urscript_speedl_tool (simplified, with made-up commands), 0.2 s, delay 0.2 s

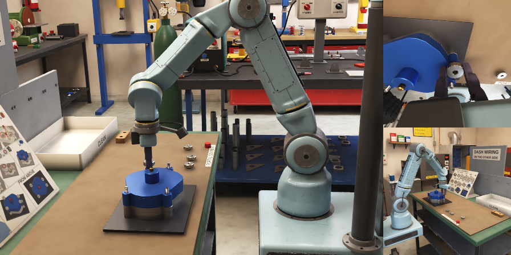R -128 458 1165, -1 100 0, -16 0 99, 27. Base. Camera 563, -1 30 95, 100 3 0

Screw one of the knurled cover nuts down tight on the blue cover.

speedl(in_tool([0.030, 0.004, 0.005, -0.01, 0.01, 2.09]), a=5)
rq_move(254)
set_base([0.000, 0.000, 0.00])
